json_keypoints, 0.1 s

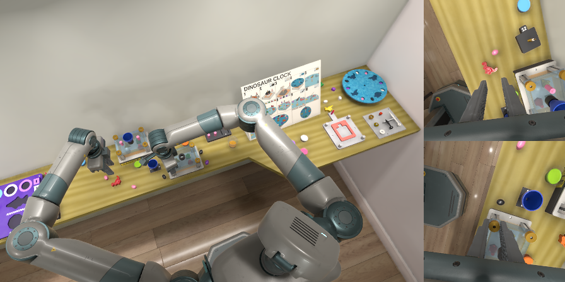R 557 158 936, 0 0 -100, 99 11 0, 23. L 640 393 988, 0 0 -100, 97 -24 0, 31. Base. Camera 61 143 2041, 44 -16 -88, -40 -92 -3
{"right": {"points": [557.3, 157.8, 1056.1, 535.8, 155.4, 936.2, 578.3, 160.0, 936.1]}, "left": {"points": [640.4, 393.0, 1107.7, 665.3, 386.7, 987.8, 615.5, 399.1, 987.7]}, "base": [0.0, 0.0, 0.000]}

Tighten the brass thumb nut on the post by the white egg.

{"right": {"points": [557.1, 157.4, 1056.2, 531.5, 143.1, 936.3, 581.9, 171.2, 936.1]}, "left": {"points": [640.4, 392.8, 1107.8, 665.4, 386.5, 987.8, 615.6, 399.0, 987.8]}, "base": [-0.1, -0.1, 0.000]}
